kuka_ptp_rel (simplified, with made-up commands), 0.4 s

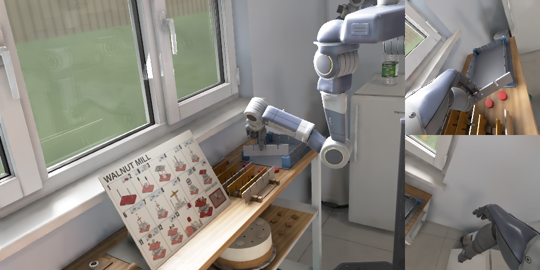R joints 74 84 -49 100 77 -96 18, 460 -374 422, 0 0 -100, 100 0 0, 96, tips 15 -12 123, 21 106 124, 4 106 125, -13 107 122, -28 104 102. L joints -8 4 31 109 38 -93 -58, 419 197 119, 8 -9 -99, -71 69 -12, 0, tips 15 -39 124, 24 -53 125, 6 -53 125, -10 -42 56, -22 -42 51. Torso joints 616. Base. Camera -590 1290 706, 74 -59 -33, -65 -75 -10

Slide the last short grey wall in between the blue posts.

R: PTP_REL {A1 0.06, A2 0.00, A3 0.05, A4 0.07, A5 0.04, A6 -0.03, A7 0.01}
L: PTP_REL {A1 0.08, A2 12.87, A3 -4.30, A4 -12.98, A5 -2.69, A6 -8.17, A7 -10.02}
